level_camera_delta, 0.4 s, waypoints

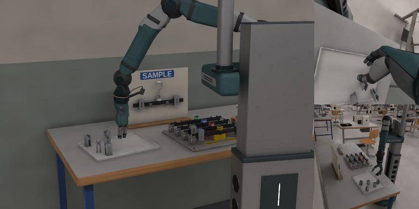R -152 488 1595, -7 78 62, -6 62 -78, 43, tips 15 18 124, 21 76 126, 5 76 125. Base. Camera 593, 0 23 97, 100 1 0

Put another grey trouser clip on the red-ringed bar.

R440503466500449488501t500500500i500500500 B500500500
